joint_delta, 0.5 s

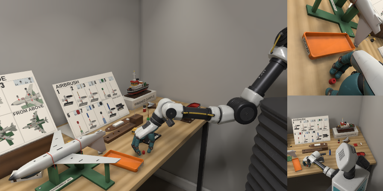R joints 28 -3 70 4 -60 -11, 598 -181 15, 0 0 -100, 98 19 0, 28, tips 15 25 124, 24 69 125, 6 68 125, -10 41 62, -22 40 55. Torso joints 399. Base. Camera 641 625 538, -5 -95 -31, -100 5 0

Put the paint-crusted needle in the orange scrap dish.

R534505641528320467491t500507500i499494499m500497500r500500504l501500504 B500500500
